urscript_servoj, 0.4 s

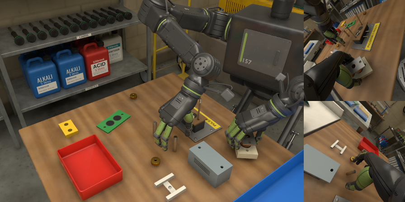R joints 112 19 -110 98 -109 77 -82, 532 -45 854, 1 1 -100, 97 -25 0, 73, tips 15 3 125, 24 91 126, 6 91 125, -10 40 64, -21 39 56. L joints 95 55 -91 130 79 -56 25, 385 100 832, 0 1 -100, -59 81 1, 50, tips 15 -13 124, 21 -78 126, 4 -79 125, -12 -79 122, -28 -74 109. Torso joints 248. Base. Camera 1013 278 1416, -61 -52 -60, -65 76 0
servoj([1.9503, 0.3279, -1.9127, 1.7187, -1.9054, 1.3453, -1.4305]) # right
rq_move(60) # right
set_thumb([0.015, 0.003, 0.125]) # right
set_index([0.024, 0.091, 0.126]) # right
set_middle([0.006, 0.091, 0.125]) # right
set_ring([-0.010, 0.040, 0.064]) # right
set_little([-0.021, 0.039, 0.056]) # right
servoj([1.6562, 0.9635, -1.5911, 2.2620, 1.3847, -0.9847, 0.4337]) # left
rq_move(121) # left
set_thumb([0.015, -0.013, 0.124]) # left
set_index([0.021, -0.078, 0.126]) # left
set_middle([0.004, -0.079, 0.125]) # left
set_ring([-0.012, -0.079, 0.122]) # left
set_little([-0.028, -0.074, 0.109]) # left
set_torso([0.248])
set_base([0.000, 0.000, 0.0000])

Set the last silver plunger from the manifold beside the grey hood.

servoj([1.9876, 0.3273, -1.8825, 1.7100, -1.8604, 1.3744, -1.4614]) # right
rq_move(59) # right
set_thumb([0.015, 0.003, 0.124]) # right
set_index([0.024, 0.092, 0.125]) # right
set_middle([0.007, 0.091, 0.126]) # right
set_ring([-0.010, 0.040, 0.065]) # right
set_little([-0.021, 0.040, 0.060]) # right
servoj([1.6586, 0.9633, -1.5895, 2.2622, 1.3877, -0.9866, 0.4337]) # left
rq_move(161) # left
set_thumb([0.016, -0.042, 0.118]) # left
set_index([0.020, -0.062, 0.122]) # left
set_middle([0.004, -0.068, 0.123]) # left
set_ring([-0.012, -0.075, 0.122]) # left
